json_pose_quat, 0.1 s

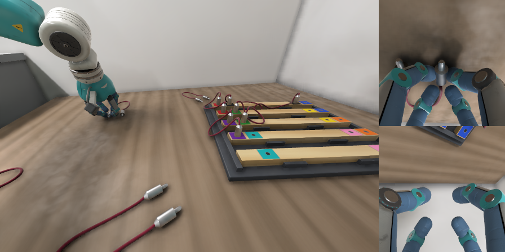R 459 -457 208, 51 -23 -83, 81 -20 55, 35, tips 0 -24 123, 24 0 123, 0 24 123, -24 0 123. L 568 228 18, 40 11 -91, -82 49 -30, 14, tips 0 14 124, 16 0 124, 0 -13 124, -14 0 123. Base. Head -3 32. Camera 167 -5 199, 85 -4 -52, -5 -100 0
{"right": {"position": [0.459, -0.457, 0.208], "rotation": [0.255, 0.762, 0.579, 0.140], "gripper": 0.035, "thumb": [0.000, -0.024, 0.123], "index": [0.024, 0.000, 0.123], "middle": [0.000, 0.024, 0.123], "ring": [-0.024, 0.000, 0.123]}, "left": {"position": [0.568, 0.228, 0.018], "rotation": [0.207, -0.500, 0.839, -0.056], "gripper": 0.014, "thumb": [0.000, 0.014, 0.124], "index": [0.016, 0.000, 0.124], "middle": [0.000, -0.013, 0.124], "ring": [-0.014, 0.000, 0.123]}, "base": [0.000, 0.000, 0.000], "head": [-0.052, 0.550]}

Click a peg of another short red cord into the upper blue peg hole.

{"right": {"position": [0.460, -0.457, 0.207], "gripper": 0.034, "thumb": [0.000, -0.025, 0.123], "middle": [0.000, 0.025, 0.123]}, "left": {"position": [0.568, 0.228, 0.014], "rotation": [0.207, -0.501, 0.839, -0.056], "gripper": 0.000, "thumb": [0.000, -0.011, 0.103], "index": [-0.021, 0.000, 0.091], "middle": [0.000, 0.021, 0.091], "ring": [0.020, 0.000, 0.091]}}
